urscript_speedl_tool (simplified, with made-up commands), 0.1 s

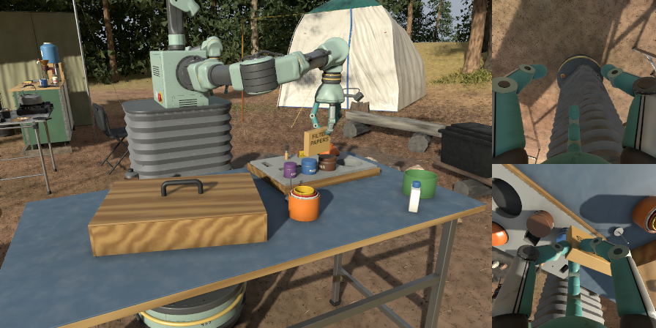R 260 255 1111, -3 100 5, -85 0 -53, 18, tips 0 -15 145, 16 9 146, -16 9 146. L -165 221 1909, 0 100 1, 99 0 12, 85, tips 0 51 147, 44 -26 146, -44 -25 147. Base. Camera 462, -1 32 95, 100 2 0

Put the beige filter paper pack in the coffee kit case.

right: speedl(in_tool([-0.216, -0.006, 0.027, 0.03, -0.29, 0.18]), a=5)
right: rq_move(248)
right: set_thumb([0.000, 0.000, 0.000])
right: set_index([0.000, 0.000, 0.000])
right: set_middle([0.000, 0.000, 0.000])
left: speedl(in_tool([0.000, 0.000, 0.000, 0.00, 0.00, 0.00]), a=5)
left: rq_move(101)
left: set_thumb([0.000, 0.000, 0.000])
left: set_index([0.000, 0.000, 0.000])
left: set_middle([0.000, 0.000, 0.000])
set_base([0.000, 0.000, 0.00])
